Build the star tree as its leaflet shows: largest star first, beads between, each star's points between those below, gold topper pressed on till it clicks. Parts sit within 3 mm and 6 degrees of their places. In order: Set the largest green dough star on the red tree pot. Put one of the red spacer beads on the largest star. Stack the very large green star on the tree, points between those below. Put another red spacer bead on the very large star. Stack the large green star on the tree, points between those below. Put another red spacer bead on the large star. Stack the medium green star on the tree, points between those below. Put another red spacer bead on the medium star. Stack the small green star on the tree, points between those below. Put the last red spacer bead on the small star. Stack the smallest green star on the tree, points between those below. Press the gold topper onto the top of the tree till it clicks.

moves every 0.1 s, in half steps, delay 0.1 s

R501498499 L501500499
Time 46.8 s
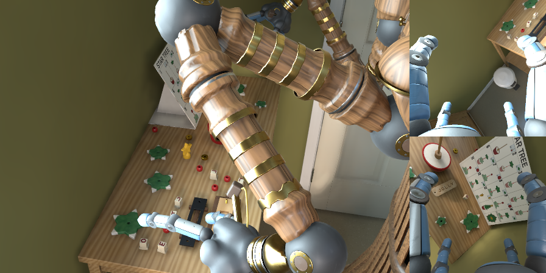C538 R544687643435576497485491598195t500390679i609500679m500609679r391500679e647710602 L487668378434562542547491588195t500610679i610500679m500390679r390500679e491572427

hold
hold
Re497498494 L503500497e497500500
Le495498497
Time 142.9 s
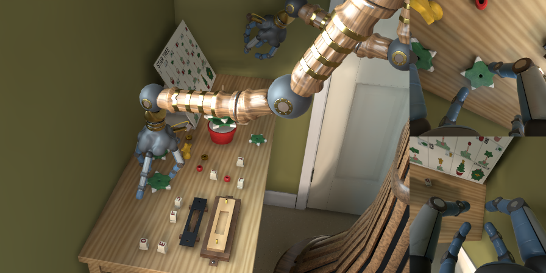C538 R549703667455578544570499572051t500465679i535500679m500535679r465500679e655658562 L461747531500600500593500463065t500543679i646500657m500458679r356500660e551648485

hold
L501500499
hold
L503500500
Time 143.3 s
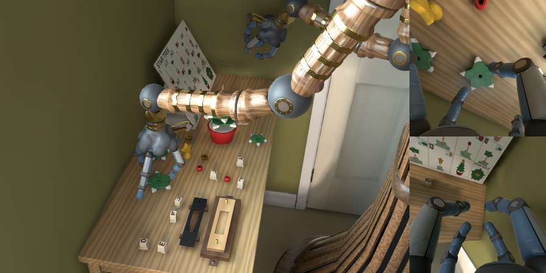C538 R549703667455578544570499572051t500465679i535500679m500535679r465500679e655658563 L461747531500600500593500463065t500543679i646500657m500458679r356500660e551648485

hold
hold
hold
L500506500
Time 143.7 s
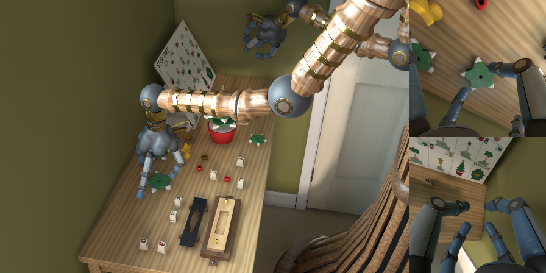C538 R549703667455578544570499572051t500465679i535500679m500535679r465500679e655658563 L461747531500600500593500463065t500543679i646500657m500458679r356500660e551648485

L500514500
L500524500
L499530499
L500526497
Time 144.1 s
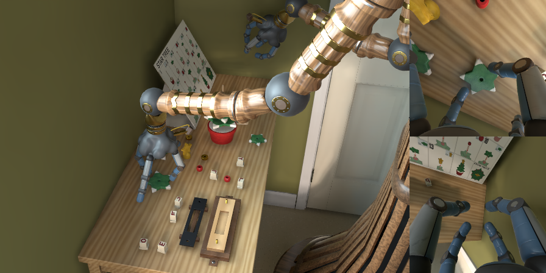C538 R549703667455578544570499572051t500465679i535500679m500535679r465500679e655658563 L461752531500600500593500463065t500543679i646500657m500458679r356500660e549647486

L503516497
hold
Lm499499500
hold
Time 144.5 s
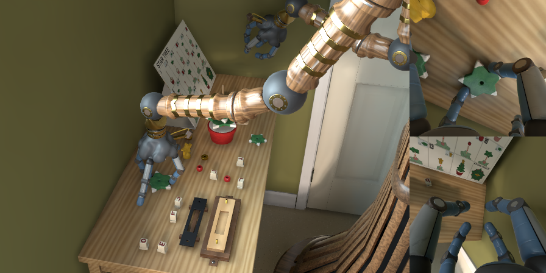C538 R549703667455578544570499572051t500465679i535500679m500535679r465500679e655658563 L461754531500600500593500463065t500542679i646500657m500458679r356500660e548646487

hold
Lt500495500m500504500r498500498
L503502500
hold
Lt500495500m500504500r497500497
Lt500495500m500504500
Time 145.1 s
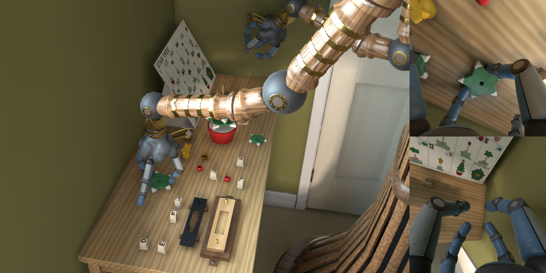C538 R549703667455578544570499572051t500465679i535500679m500535679r465500679e655658563 L461754531500600500593500463056t500537679i646500657m500462679r358500661e547646487

Lt500499500m500499500
L503506497t500497498i498500502m500504498r497500497
L503510497t500494497i495500505m500509496r501500500
Lt500492496i493500506m500513495r505500504
L501506499t500492497i492500507r507500505
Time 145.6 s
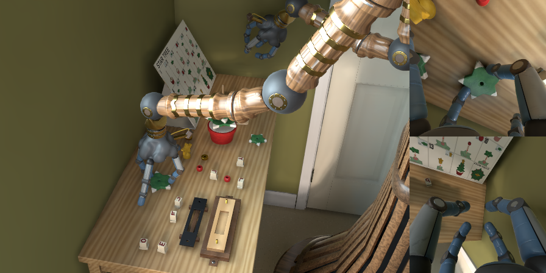C538 R549703667455578544570499572051t500465679i535500679m500535679r465500679e655658563 L461755531501600500593499463054t500537678i642500661m500463677r363500665e547646487

L501500499i492500506m500510497r505500504
L501492499i492500506r503500502
L501482499i492500506r501500500
L503472497i492500505
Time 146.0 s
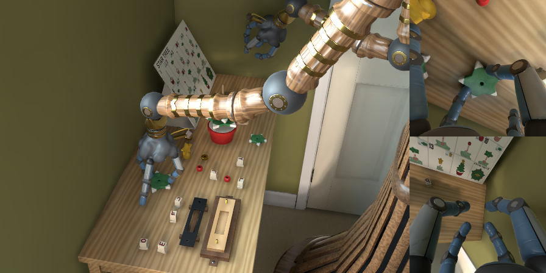C538 R549703667455578544570499572051t500465679i535500679m500535679r465500679e655659563 L461753531500600500593500463052t500535678i633500668m500464678r370500670e548647487

L503464497r504500502
L504460499500498500500i497500502m500510497r507500504
L510462505500490500500i495500503r508500504
L518470508500480500500
